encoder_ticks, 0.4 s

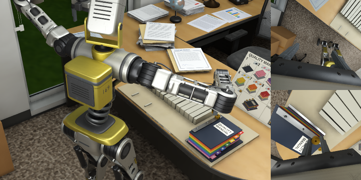R joints 52 77 -67 102 78 -77 -98, 385 -411 873, 0 -1 -100, 84 54 0, 27. L joints -2 115 29 117 -55 100 -143, 309 331 1181, 0 0 -100, 0 -100 0, 110. Torso joints 443. Base. Camera -969 -779 1972, 69 42 -59, 54 -84 2
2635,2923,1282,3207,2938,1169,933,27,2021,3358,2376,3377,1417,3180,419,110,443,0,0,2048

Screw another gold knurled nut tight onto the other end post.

2567,3061,1254,3415,2918,1250,568,0,2021,3358,2376,3377,1417,3180,419,110,443,0,0,2048
